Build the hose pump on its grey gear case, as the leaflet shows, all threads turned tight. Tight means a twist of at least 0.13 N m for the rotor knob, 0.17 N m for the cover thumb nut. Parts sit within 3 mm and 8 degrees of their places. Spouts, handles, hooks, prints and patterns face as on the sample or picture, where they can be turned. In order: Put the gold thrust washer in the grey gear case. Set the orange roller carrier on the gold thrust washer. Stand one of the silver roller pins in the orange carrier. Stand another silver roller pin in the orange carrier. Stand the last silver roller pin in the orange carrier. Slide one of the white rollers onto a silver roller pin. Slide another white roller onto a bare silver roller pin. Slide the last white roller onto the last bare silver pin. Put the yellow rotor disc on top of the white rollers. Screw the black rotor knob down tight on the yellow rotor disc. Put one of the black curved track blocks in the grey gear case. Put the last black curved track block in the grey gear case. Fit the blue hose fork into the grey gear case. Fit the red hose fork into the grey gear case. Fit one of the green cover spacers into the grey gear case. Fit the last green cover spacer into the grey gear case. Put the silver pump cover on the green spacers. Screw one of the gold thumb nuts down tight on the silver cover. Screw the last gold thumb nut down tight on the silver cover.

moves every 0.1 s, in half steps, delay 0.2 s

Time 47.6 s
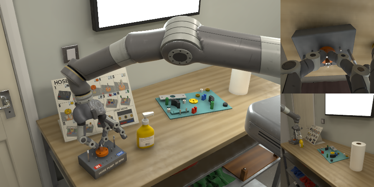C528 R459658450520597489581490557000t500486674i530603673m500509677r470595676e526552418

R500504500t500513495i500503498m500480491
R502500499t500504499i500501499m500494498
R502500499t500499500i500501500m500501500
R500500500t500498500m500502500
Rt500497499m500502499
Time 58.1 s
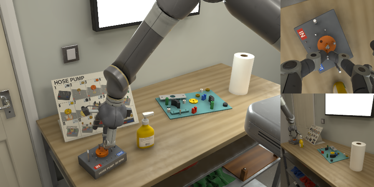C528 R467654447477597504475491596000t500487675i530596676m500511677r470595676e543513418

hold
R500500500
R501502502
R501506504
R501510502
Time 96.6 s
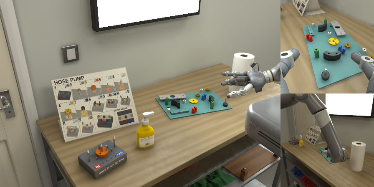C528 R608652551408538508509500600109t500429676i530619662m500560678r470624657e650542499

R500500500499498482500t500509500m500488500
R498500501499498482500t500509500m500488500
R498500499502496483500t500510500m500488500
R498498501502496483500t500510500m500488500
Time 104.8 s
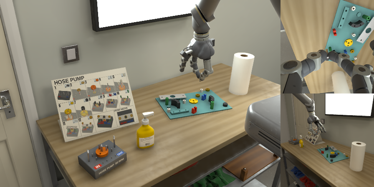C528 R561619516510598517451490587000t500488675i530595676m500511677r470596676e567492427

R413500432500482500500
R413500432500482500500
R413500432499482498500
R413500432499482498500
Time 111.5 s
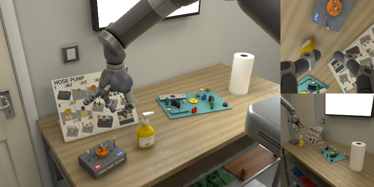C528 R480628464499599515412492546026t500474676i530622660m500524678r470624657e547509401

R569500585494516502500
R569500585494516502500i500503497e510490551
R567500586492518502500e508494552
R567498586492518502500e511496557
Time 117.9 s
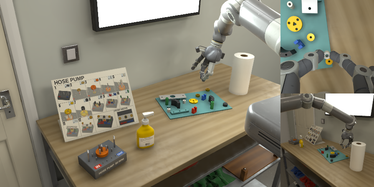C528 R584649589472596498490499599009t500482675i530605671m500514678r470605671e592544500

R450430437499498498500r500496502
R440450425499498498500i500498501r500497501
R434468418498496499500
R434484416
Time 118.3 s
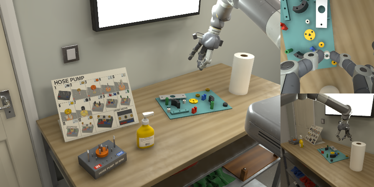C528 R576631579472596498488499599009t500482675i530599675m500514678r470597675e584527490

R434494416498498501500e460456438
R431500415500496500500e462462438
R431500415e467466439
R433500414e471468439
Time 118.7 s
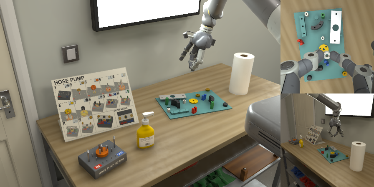C528 R561626561472596497486499599009t500482675i530598675m500514678r470595676e575514476

R433500414498498501500e476470440
R431500415498496501500e478474442
R432500417
R433500414500496500500
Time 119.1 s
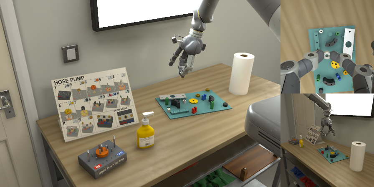C528 R546626543472596497485499599009t500482675i530598675m500514678r470595676e569507462

R433500414
R433498414
R434500416498498499500e482488443
R434500416498496499500e482492443
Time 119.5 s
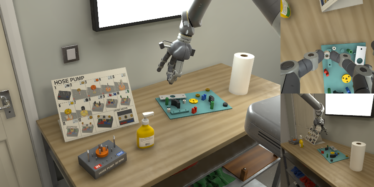C528 R530626524472596497482498598009t500482675i530598675m500514678r470595676e565501449

R432500417500496500500e487490445
R433500414e490490447
R433500414500496500500e488494447
R431500415e488498449
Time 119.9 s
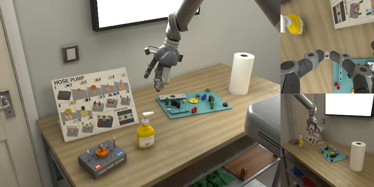C528 R515626506473596496480499598009t500482675i530598675m500514678r470595676e561499436

R432500417e488500449
R434500416499498502500e488502449
R434500416501496502500e489504451
R434500416e487506452
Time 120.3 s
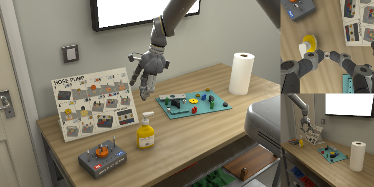C528 R500626488473596495479499598009t500482675i530598675m500514678r470595676e558498425

R433502414500498500500e485510452
R434512416e482518455
R436524418500498500500e476526459
R440538423e469532463
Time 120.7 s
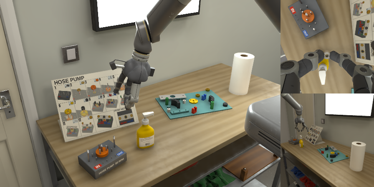C528 R484626469473596495477498597009t500482675i530598675m500514678r470595676e555500414

R447556434499498502500e463540471
R460568451501498502500e462544483
R475572469501498502500e466542497
R487564483
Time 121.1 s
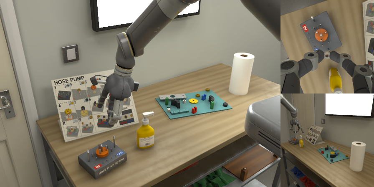C528 R472633454473596495476499597009t500482675i530598675m500514678r470595676e548507405

R496554493
R500536500
hold
R500500500
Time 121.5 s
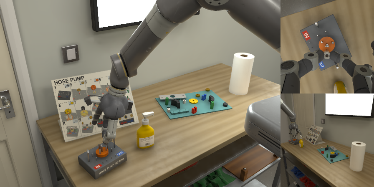C528 R467649448473596495475498597009t500482675i530598675m500514678r470595676e541515405

hold
R500500500
hold
R502504501
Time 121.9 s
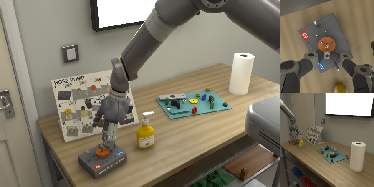C528 R467651448473596495475498597009t500482675i530598675m500514678r470595676e541516406

R502508499
R500510500
R500510500
R501510502
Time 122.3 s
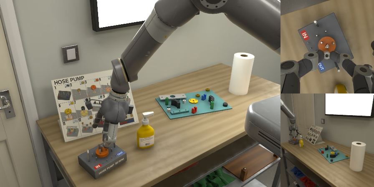C528 R467652448473596495475498597009t500482675i530598675m500514678r470595676e541517406

R500510500
R500510500
R500510500
R500510500
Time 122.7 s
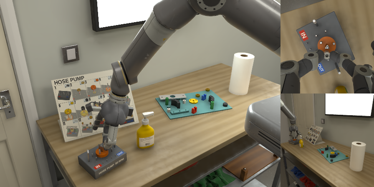C528 R467655448473596495475498597009t500482675i530598675m500514678r470595676e540518407

R500512500
R500512500
R500510500
R500506500
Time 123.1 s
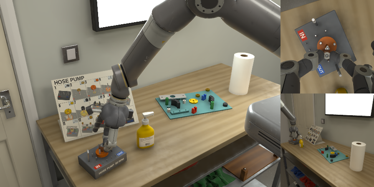C528 R467657448473596495475498597009t500482675i530598675m500514678r470595676e539519408

hold
hold
Rt500507498m500489496
Rt500502499m500497499
Rt500499500m500501500
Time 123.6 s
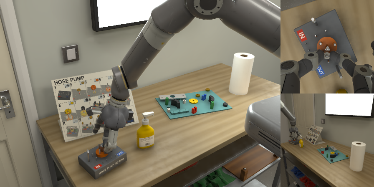C528 R467658448473596495475498597009t500482675i530598675m500514678r470595676e538520408

R500496500t500498500m500502500
R500474500t500497500m500503500
R501450502502498499500t500494500i500503498m500506500r500504498
R506424509502494499500t500494500i500515491m500507500r500515492
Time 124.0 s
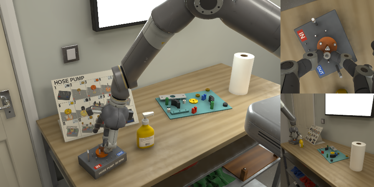C528 R467657448473596495475498597013t500480676i530598675m500517678r470595676e538520408

R515412517501492498500t500496500i500516490r500517491e535454491
R526412536501490496500i500516489r500516490e537454500
R539422552503488495500i500514490r500514490
R549440567503488495500i500510492r500512491
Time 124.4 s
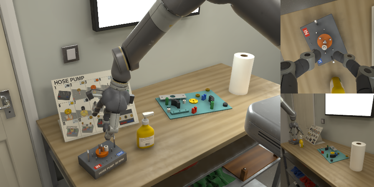C528 R469641450473596495470497595025t500475676i530611667m500523678r470610668e544511406

R558458577501488496500i500506495r500509493
R564476584501488496500i500503497
R565488586503486495500
R564496584505486495500e508496544
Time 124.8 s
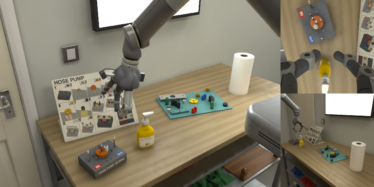C528 R481629465476597494462496592026t500474676i530623658m500524678r470623658e552503412

R564498584505486495500e505500542
R564500584503486495500e506500546
R565500586503486495500
R565500586505484495500
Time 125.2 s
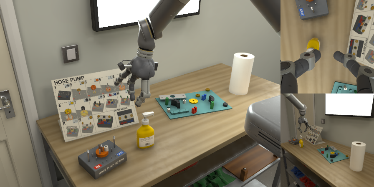C528 R496628484481598495452495587026t500474676i530624657m500524678r470624657e555500422

R564500584505484495500
R566500584505486495500
R564500584505486497500
R564500584505484497500e511510547
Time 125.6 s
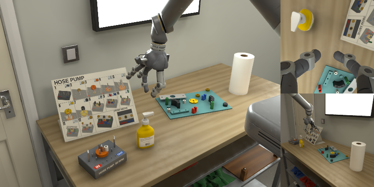C528 R510628502485599495441495581026t500474676i530624657m500524678r470624657e558501434

R564500584505484497500e509512547
R564500584505486497500e511512549
R564500584505486497500e516514550
R564502584505486497500e516516552
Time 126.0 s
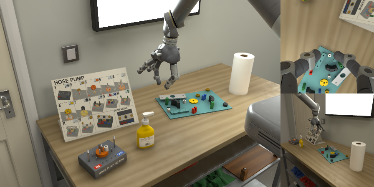C528 R525628521488599497432494573026t500474676i530624657m500524678r470624657e561503445

R564504584506486498500e517518554
R564516582506486498500
R563528580505488497500
R557546574505488497500
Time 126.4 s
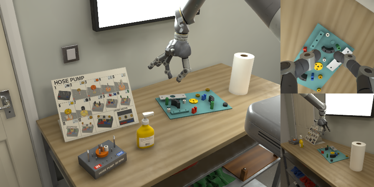C528 R540629539490599499424493565026t500474676i530624657m500524678r470624657e564506457

R548564562506488498500
R536580548506488500500
R526590534506490500500
R516586521506492498500e493550535
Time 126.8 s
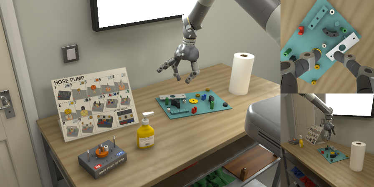C528 R552640554492600501418493557026t500474676i530624657m500524678r470624657e568515470

R506576509504492499500e490544523
R500562500504494499500
R500546500504496501500
R500522500
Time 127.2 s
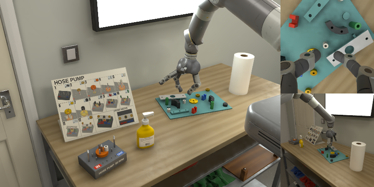C528 R555659558493600503414492551026t500474676i530624657m500524678r470624657e568526479

hold
hold
hold
R500500500
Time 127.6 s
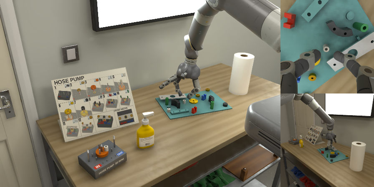C528 R555663558492600504414491550026t500474676i530624657m500524678r470624657e568529481

hold
R500506500
R500518500
R500526500
R501528502
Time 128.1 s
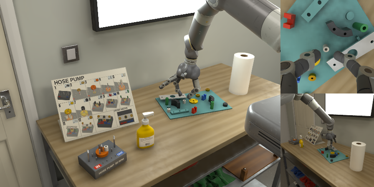C528 R555663558492600505414491550026t500474676i530624657m500524678r470624657e568529481

R502524501
R502520499
R502514499
R500506500
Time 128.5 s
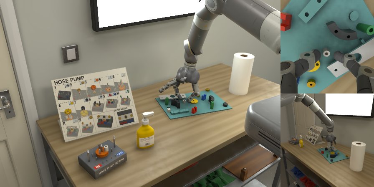C528 R555669558492600504414491550026t500474676i530624657m500524678r470624657e567533483

hold
hold
Rt500504500m500495500
R499502498
Rt500504500m500495500
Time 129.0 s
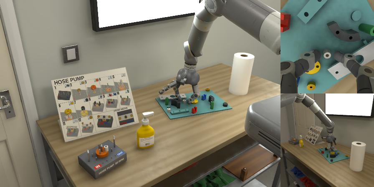C528 R555671558492600504414491550026t500474675i530624657m500524678r470624657e567534483

Rt500504500m500495500
Rt500504500m500495500
Rt500504501m500495500
Rt500504501m500495500
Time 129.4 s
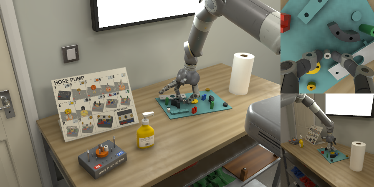C528 R555671558492600504414491550015t500479675i530624657m500517678r470624657e567534483

Rt500501499i500500501m500496498
Rt500505497i500496504m500489495r500495504
Rt500509495i500493506m500483492r500493506
R498490501t500510496i500493506r500492506
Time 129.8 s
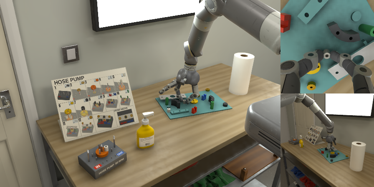C528 R555671558492600505414491550011t500481676i530625657m500515678r470624658e567534483

R500470500t500511496i500492506r500492506
R500446500i500492506r500492506
R500426500i500492506r500492505
R497412497499498498500i500492505m500484493r500492505e499452467
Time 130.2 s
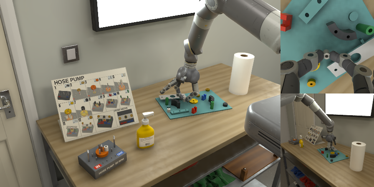C528 R555667558492600505414491550009t500482675i530615665m500514677r470614665e568532482

R494402491i500492505r500492505e500446461
R484398479i500493504r500492505e502442454
R475400468498498501500i500493504r500492505e500440446
R464414452
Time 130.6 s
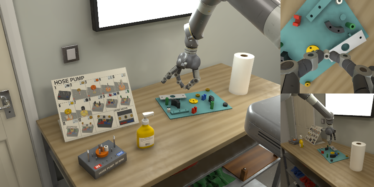C528 R554646557492600505413491549009t500482675i530605671m500514677r470604672e568521475

R450432437
R441452427499498498500i500497501r500499500
R437468420
R434484416498498499500i500497501
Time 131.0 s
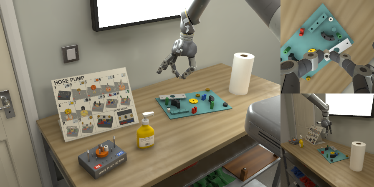C528 R546630547492600505413491548009t500482675i530600674m500514677r470598676e568508463

R433494414i500497501r500498500
R433500414e478488442
R433500413499498498500r500498501e478492442
R433500414e481492445
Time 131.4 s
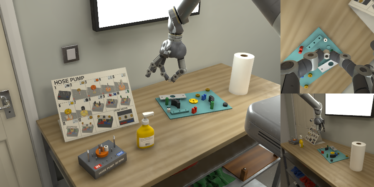C528 R530626527493600504412492547009t500482675i530596676m500514677r470596676e564502449

R433500414498498501500e484494448
R433500414498498501500
R433500414
R433500414500496500500
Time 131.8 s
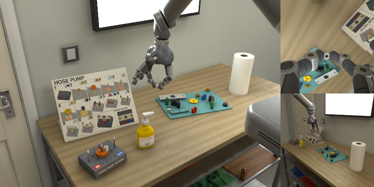C528 R515626508493600504411492546009t500482675i530595676m500514677r470595676e560500437

R434500416
R433500414498498501500
R435500414e480510449
R433500414500498500500
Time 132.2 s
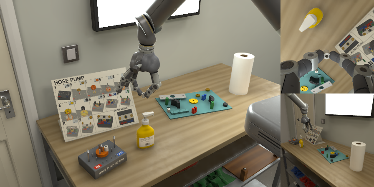C528 R499626490493600504411492544009t500482675i530595676m500514677r470595676e557500426

R433500414
R433500414500498500500
R436504416
R434512416498498501500
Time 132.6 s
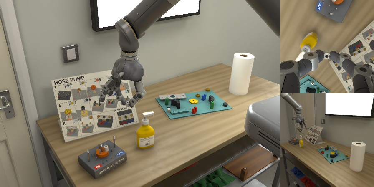C528 R484626471493600504410493543009t500482675i530595676m500514677r470595676e552502416

R436522418
R442538424500498500500e469542461
R449558433
R459570447501498502500
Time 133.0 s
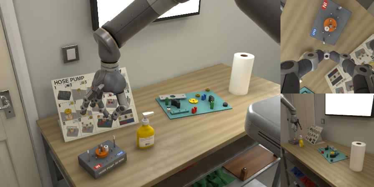C528 R470630453494600503410493542009t500482675i530595676m500514677r470595676e547508408

R473572468
R487564483
R496552493
R499534498
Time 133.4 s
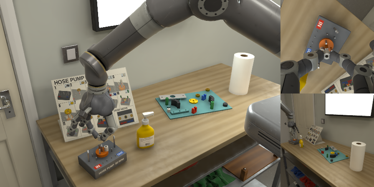C528 R461645443494600503409493541009t500482675i530595676m500514677r470595676e539520402

R501516502
R501502502
hold
hold
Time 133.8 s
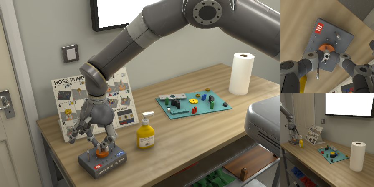C528 R461651442494600503409493541009t500482675i530595676m500514677r470595676e536524403

R500500500
R500504500
R500506500
R500510500
R502510499
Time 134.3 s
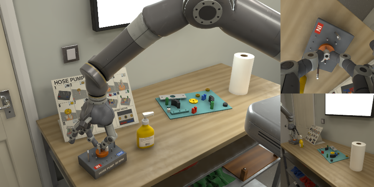C528 R461652442493600503409493541009t500482675i530595676m500514677r470595676e536524403

R502512499
R500512500
R500512500
R501510502
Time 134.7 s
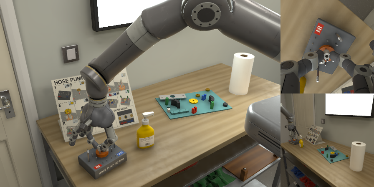C528 R461654442493600503409493541009t500482675i530595676m500514677r470595676e536525403

R501510502
R500510500
R501510498
R502510499
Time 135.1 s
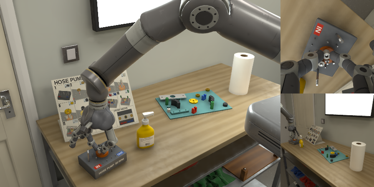C528 R461656442493600503409493541009t500482675i530595676m500514677r470595676e535527404

R502508499
hold
R500500500
hold
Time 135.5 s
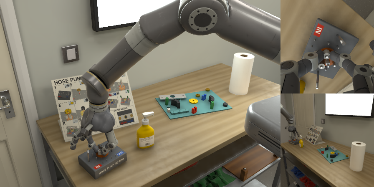C528 R461658442493600503409493541009t500482675i530595676m500514677r470595676e534528404

Rt500509497m500486495
Rt500504499m500494498
R500498500t500499500m500501500
Rt500498500m500501500
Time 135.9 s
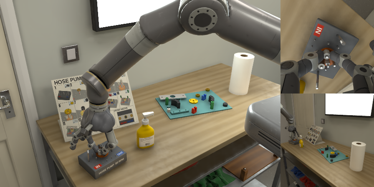C528 R461658442493600503409493541009t500482675i530595676m500514677r470595676e534528404

Rt500497500m500502500
R500482500t500496500m500503500e505492495
R500458500500498500500t500494500i500511494m500507500r500511494e514476492
R505432505498494501500t500496500i500517491r500517491e523458502
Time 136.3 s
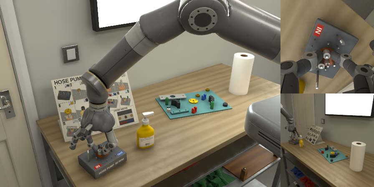C528 R461658442493600503409493541014t500479675i530595676m500516678r470595676e534528404

R510412516496488501500i500517490m500505500r500517490e531444514
R522408534496484499500i500515490r500516489e536440527
R536418550496480499500i500513490r500513490e538442540
R547436566494478500500i500510492r500510492e536448550
